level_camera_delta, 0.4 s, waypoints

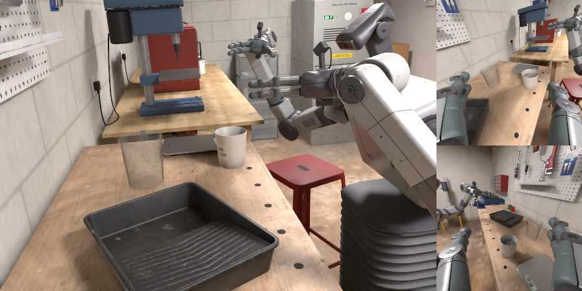R 106 157 1343, -32 7 -94, -94 -13 31, 126, tips 0 -75 146, 12 74 147, -12 74 147. L 125 186 840, -65 22 73, 76 20 61, 126, tips 0 75 145, 12 -74 147, -12 -74 147. Camera 477, -2 34 94, 100 6 0

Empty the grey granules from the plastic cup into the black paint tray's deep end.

R499500501 L484563630488487473500
